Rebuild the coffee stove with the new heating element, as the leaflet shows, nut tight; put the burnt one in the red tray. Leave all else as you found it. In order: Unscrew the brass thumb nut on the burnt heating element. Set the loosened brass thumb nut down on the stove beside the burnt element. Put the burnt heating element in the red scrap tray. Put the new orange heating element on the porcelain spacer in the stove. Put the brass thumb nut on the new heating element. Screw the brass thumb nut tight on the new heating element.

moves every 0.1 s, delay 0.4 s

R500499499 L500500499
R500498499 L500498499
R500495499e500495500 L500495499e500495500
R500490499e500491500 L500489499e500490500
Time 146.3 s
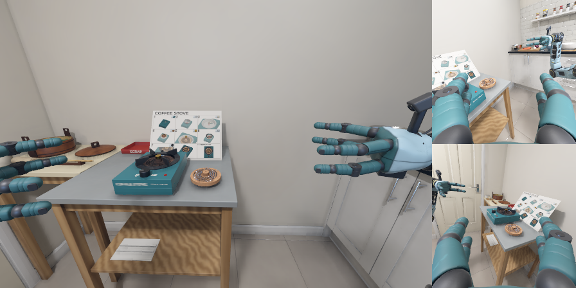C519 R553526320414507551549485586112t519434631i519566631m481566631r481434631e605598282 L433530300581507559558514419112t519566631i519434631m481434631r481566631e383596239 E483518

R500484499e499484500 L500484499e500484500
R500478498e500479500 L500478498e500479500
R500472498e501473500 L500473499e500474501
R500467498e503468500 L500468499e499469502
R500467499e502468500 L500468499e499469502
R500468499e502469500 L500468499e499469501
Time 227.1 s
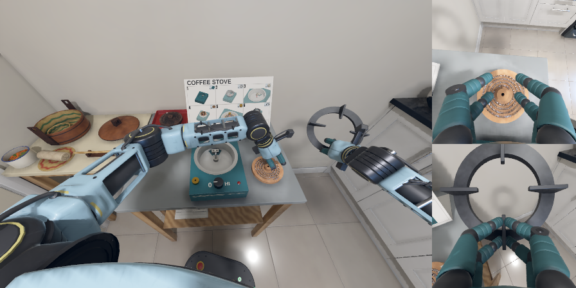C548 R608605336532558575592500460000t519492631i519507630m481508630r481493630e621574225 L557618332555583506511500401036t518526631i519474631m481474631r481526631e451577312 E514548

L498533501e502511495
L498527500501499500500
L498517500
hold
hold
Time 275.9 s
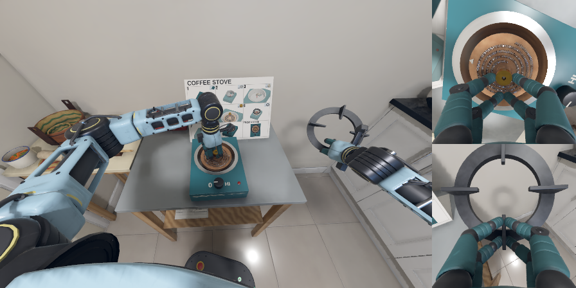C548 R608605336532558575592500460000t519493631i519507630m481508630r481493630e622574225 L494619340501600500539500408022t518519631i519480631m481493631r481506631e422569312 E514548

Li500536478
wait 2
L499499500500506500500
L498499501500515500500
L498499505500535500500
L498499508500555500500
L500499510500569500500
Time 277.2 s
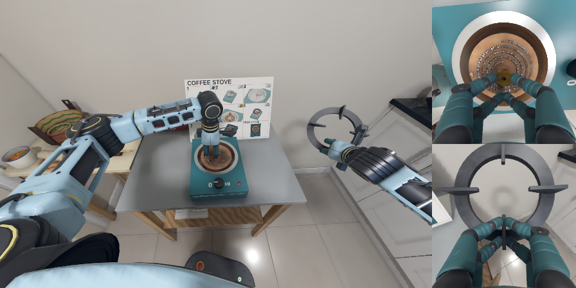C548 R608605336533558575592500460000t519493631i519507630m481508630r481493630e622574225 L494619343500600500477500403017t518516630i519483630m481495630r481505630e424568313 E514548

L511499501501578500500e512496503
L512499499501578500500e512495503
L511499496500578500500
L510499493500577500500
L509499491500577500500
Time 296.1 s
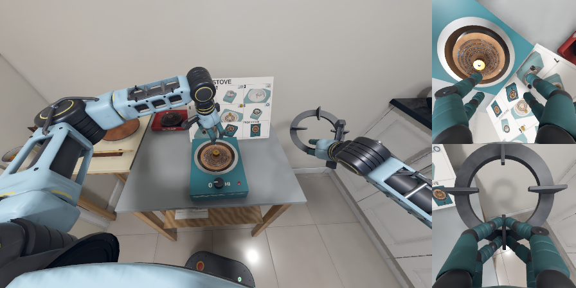C548 R590604335524570567597488478000t519493631i519507630m481508630r481493630e619577235 L492599354509595529427487567069t518543631i519457631m481457631r481543631e416556311 E514548

R447495495488482498500 L487490520504437467500
R448495495488481499500 L487490520504439465500
R448496496489481500500 L487491520503440463500e490508494
R449496496489481500500 L487491519503441461500
R448496496490480500500 L488491519503442459500
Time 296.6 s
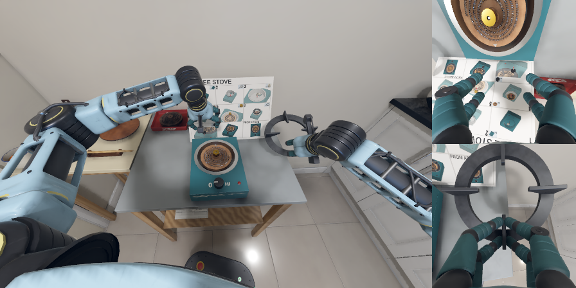C548 R568603334512582556598482505000t519493631i519507630m481508630r481493630e612579250 L488595363512589545404522482069t518543631i519457631m481457631r481543631e411560309 E514548

R448495495491480501500 L488491519503444457500
R448495495491480502500 L488491520502445455500
R449496495492480503500e474496525 L487490520502447453500
R449496495492480503500 L488490520501449451500
R449496496493479504500 L488490519501450449500
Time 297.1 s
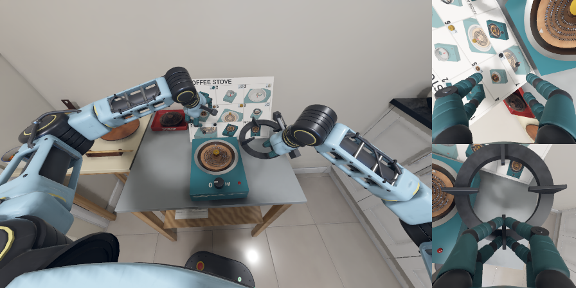C548 R547603332499590543593485534000t519493631i519507630m481508630r481493630e603579263 L483591372515579559472561426069t518543631i519457631m481457631r481543631e407564306 E514548

R449496496493479504500 L488491519501452448500e496516493
R451498496494480505500 L488491519501454448500e496516493
R458508495496483505500 L490492517501461452500e498515494
R468519496497487504500 L492493514501468459500e499514495
R481527497499492503500 L495495508501480473500
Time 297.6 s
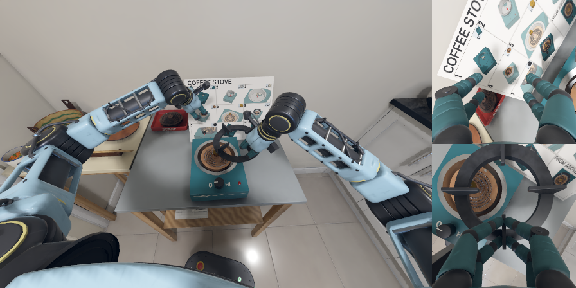C548 R525602331485595529579494561000t519493631i519508630m481508630r481493630e591578273 L478588381518567572566546441069t518543631i519457631m481457631r481543631e405571303 E514548

R492529498500496502500 L498497503500490486500
R499521498
hold
hold
hold
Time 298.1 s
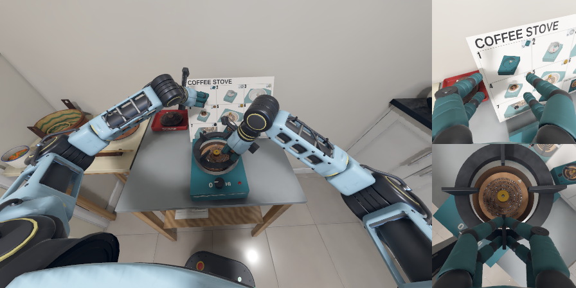C549 R512609330477595520567501574000t519493631i519508630m481508630r481493630e584581276 L475585387519558580597501476069t518543631i519457631m481457631r481543631e404575301 E514548

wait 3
R502499498 L503499498
hold
R502499498500500502500
hold
hold
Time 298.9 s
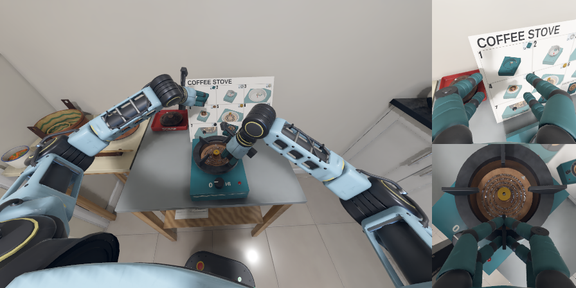C548 R512612330477595520567501574000t519493631i519508630m481508630r481493630e584582275 L475585387519558579597500476069t518543631i519457631m481457631r481543631e404575301 E514548

hold
R501503499501500501500
R501508499502500501500
R501511499
R501510499
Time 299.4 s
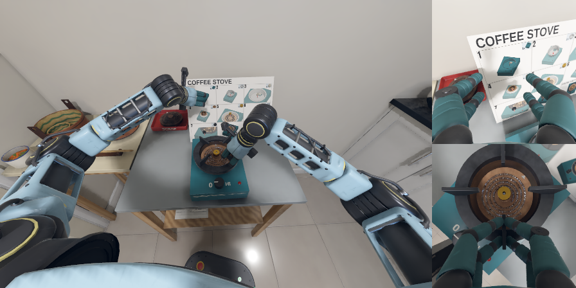C548 R513612329475595520567502574000t519493631i519508630m481508630r481493630e585582275 L475585387519558579597500476069t518543631i519457631m481457631r481543631e404575301 E514548

R501509499
R501508499
hold
hold
hold
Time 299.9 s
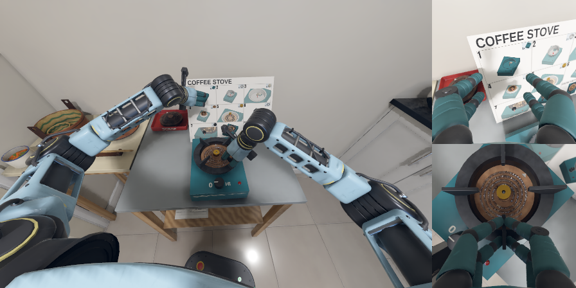C548 R513616330475595521567501574000t519493631i519508630m481508630r481493630e585584273 L475585387519558579597500476069t518543631i519457631m481457631r481543631e404575301 E514548

hold
R500500498500500499500t499517490i500475484m500474483r500527482
R500500499499500499500t500499500i500499500m500501500r500501500
R500499499498500498500t500498500i500502500m500502500r500498500
R500497499t500496500i500504500m500504500r500496500
R500483500t500489500i500510500m500510500r500490500
